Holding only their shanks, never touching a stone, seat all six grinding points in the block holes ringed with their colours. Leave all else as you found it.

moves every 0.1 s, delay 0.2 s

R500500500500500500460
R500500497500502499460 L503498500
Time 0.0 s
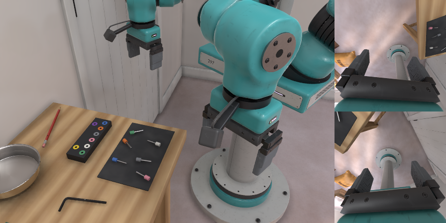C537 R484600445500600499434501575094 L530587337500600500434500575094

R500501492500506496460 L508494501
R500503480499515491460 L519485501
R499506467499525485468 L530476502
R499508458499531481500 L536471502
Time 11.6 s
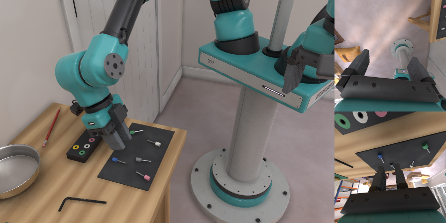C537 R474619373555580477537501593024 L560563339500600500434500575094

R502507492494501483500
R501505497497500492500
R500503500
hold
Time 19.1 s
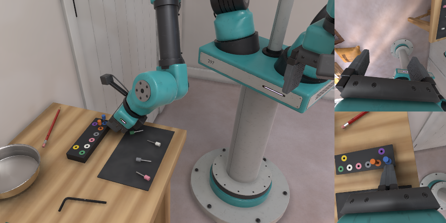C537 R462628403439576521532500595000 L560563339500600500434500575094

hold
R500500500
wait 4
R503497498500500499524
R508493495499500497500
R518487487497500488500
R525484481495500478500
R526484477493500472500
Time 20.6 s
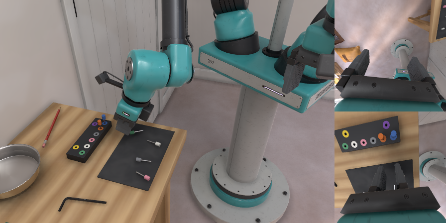C537 R475620392479597510530497595024 L560563339500600500434500575094

R517495477491500467500
R517497477490500465500
R516499476490499464500
R514503477490499465500
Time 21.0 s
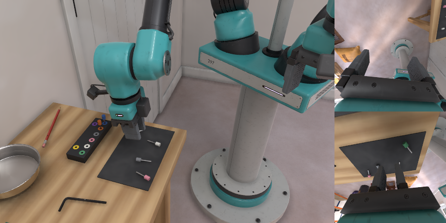C537 R484617380532594493527497596024 L560563339500600500434500575094

R513508478490499465500
R509510485492500474500
R504510493496500486500
R501507498499500494500
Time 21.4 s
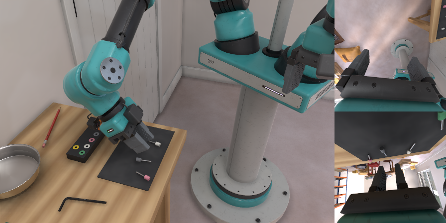C537 R489618371568571483524500597024 L560563339500600500433500575094

hold
hold
hold
hold
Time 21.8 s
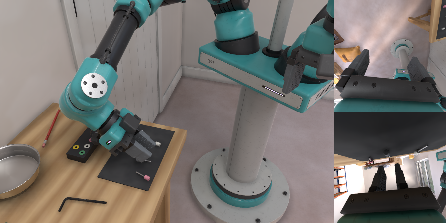C537 R490620370574565481525500597024 L560563339500600500434500575094

R500506502500498500500
R500511502500496499500
R500513502500496499500
R501511501500497500500
R501509501
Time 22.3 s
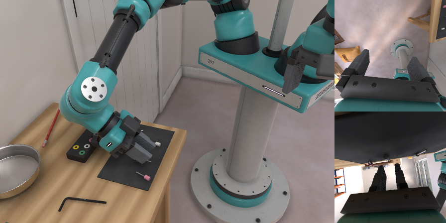C537 R490624371575564484520500598024 L560563339500600500434500575094

R500506500500499500500
hold
R500502500
hold
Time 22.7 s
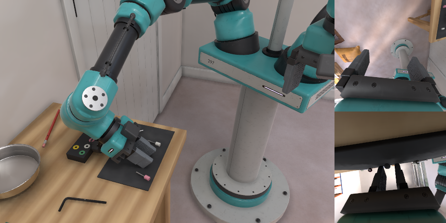C537 R490626371576564486519500598024 L560563339500600500434500575094

hold
R500500500
R500497500
hold
R500498500
hold
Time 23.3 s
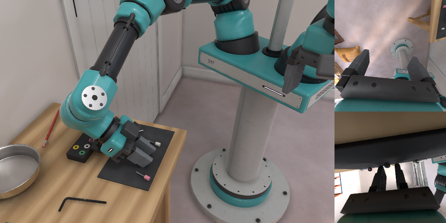C537 R490625371575564486519500598024 L560563339500600500434500575094

hold
hold
R500500500500500500476
hold
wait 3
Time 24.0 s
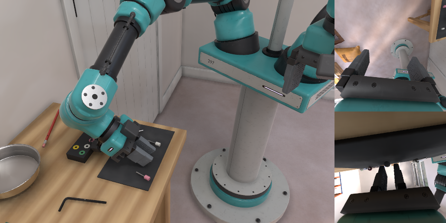C537 R490625371575564486519500598011 L560563339500600500434500575094

hold
R499498500500500501500
R499493500501500502500
R493486504503500510500
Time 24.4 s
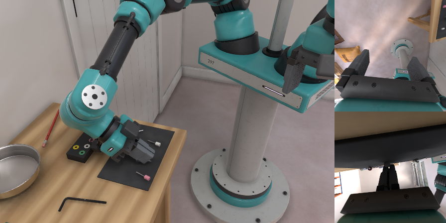C537 R490625371575564486519500598002 L560563339500600500434500575094

R484481510506501523500
R477480515509501533500
R474484517511501538500
R472489518511502539500
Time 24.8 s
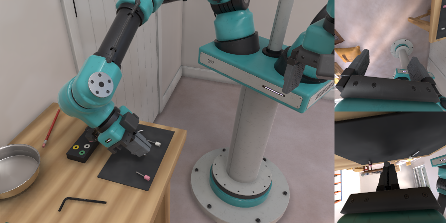C537 R485619374558581490520498598002 L560563339500600500434500575094

R471492518510502539500
R472495517509501538500
R473497516508501537500
R473498515507502535500
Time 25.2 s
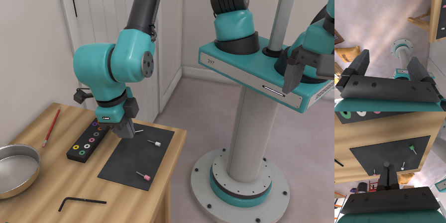C537 R473615383506600505526494596002 L560563339500600500434500575094

R472500516507502535500
R473502516507501534500
R480505511505500526500
R487506507503500516500
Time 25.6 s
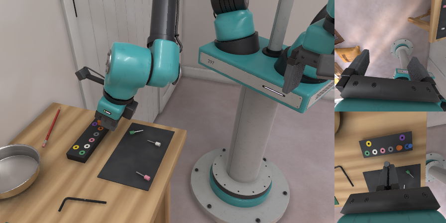C537 R461614390456588517531497595002 L560563339500600500434500575094

R494504504501500508500
hold
R500500500
hold
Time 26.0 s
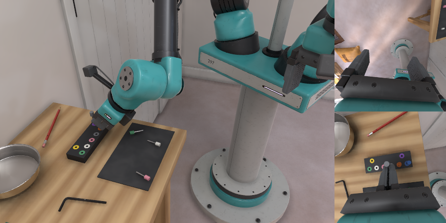C537 R456616393439576520532500595002 L560563339500600500433500575094

hold
R500509500500500500507
R500517500
R500519501
R500516501500500499500
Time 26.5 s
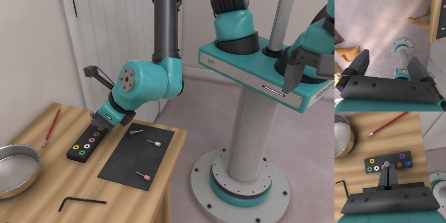C537 R456619393439576520532500595003 L560563339500600500434500575094

R500513500
R500509500
R500506500
R500504500
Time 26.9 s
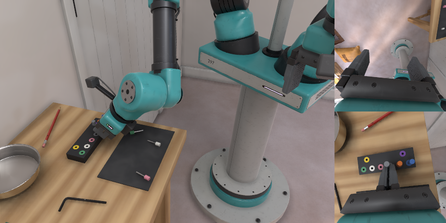C537 R456625393439577520532500595003 L560563339500600500434500575094

hold
hold
R500500500
hold
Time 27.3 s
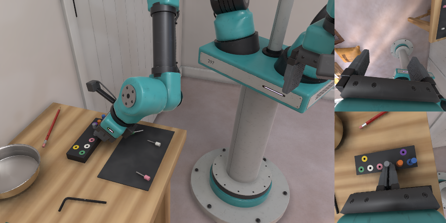C537 R456626393439577520532500595003 L560563339500600500434500575094

hold
R500500500500500500509
hold
R500500500500501501509
R500500500500501501509
R501501500500500500500
R500501500500500500509
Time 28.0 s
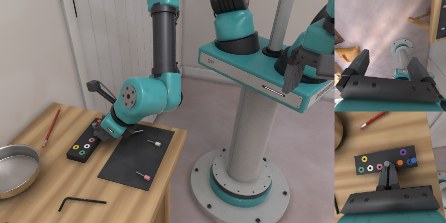C537 R456626393439576521533500595003 L560563339500600500434500575094

R500503500500500500500
R500504500
R502506500
R503506500
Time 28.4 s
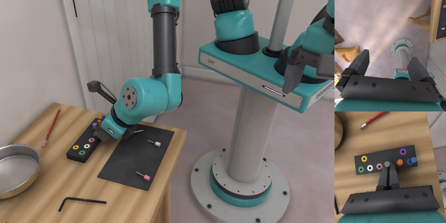C537 R456626393439576521533500595003 L560563339500600500434500575094

R504506499500500499509
R504505499500500499497
hold
R501502500
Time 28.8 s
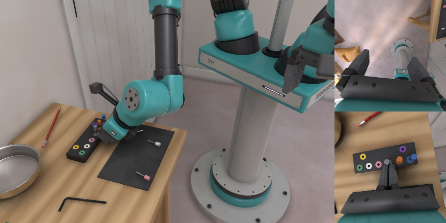C537 R458628392439576521533500595000 L560563339500600500433500575094

hold
hold
hold
R500500500
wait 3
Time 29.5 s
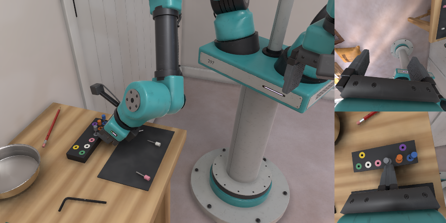C537 R458628392439577521533500595000 L560563339500600500434500575094

hold
R503497499501499500524
R508494497504496499500
R515490493511487495500
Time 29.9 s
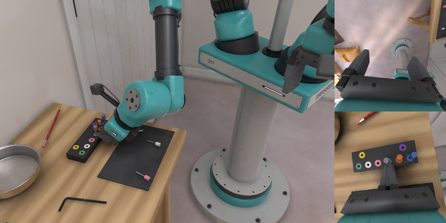C537 R459627392439576521531499595007 L560563339500600500434500575094

R520488490519479491500
R520488490524475489500
R518491490525474489500
R515493490525473489500
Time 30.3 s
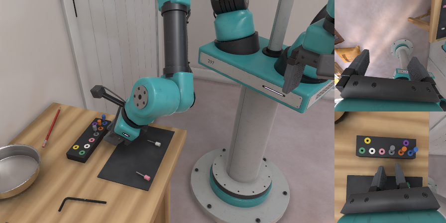C537 R466623388442578524504473596024 L560563339500600500433500575094

R514493490525473489500
R511493491525474489500
R510494490525473489500
R509495489525473489500
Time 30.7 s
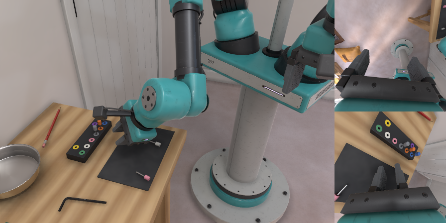C537 R472620384445578530461444573024 L560563339500600500434500575094

R509494489526473489500
R508495488525473489500
R507496487525473488500
R507497487526473488500
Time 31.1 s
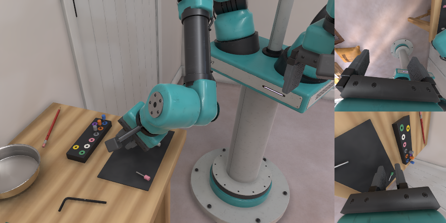C537 R476617378445575537426436520024 L560563339500600500434500575094

R507497486525473489500
R506498485525473489500
R506499484525473489500
R506501483525474489500
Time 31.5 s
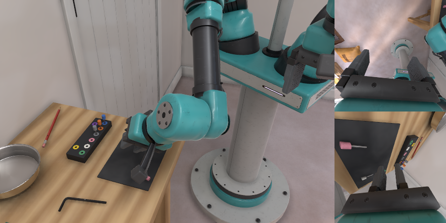C537 R479616372442570541419453465024 L560563339500600500434500575094

R506502483525473489500
R506506483525473489500
R506508483523475490500
R504510488516483493500
